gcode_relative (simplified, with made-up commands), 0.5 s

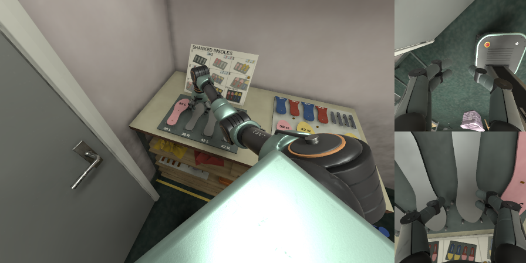R 616 -425 901, 2 -2 -100, 87 49 1, 57, tips 0 -37 145, 12 37 147, -12 37 147. L 207 291 774, -3 12 -99, -11 -99 -12, 30, tips 0 24 145, 12 -23 147, -12 -23 147. Base. Head -36 52. Camera 118 -43 1512, 49 -36 -79, -59 -81 0

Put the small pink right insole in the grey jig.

T1 G91 G1 X-0.9 Y-1.4 Z-0.3 A0.0 B0.0 C0.0 S56.6
T2 G91 G1 X-0.3 Y-1.2 Z0.5 A0.1 B-0.1 C0.0 S30.0
M100 (base) -117.6 -45.9 -13.1
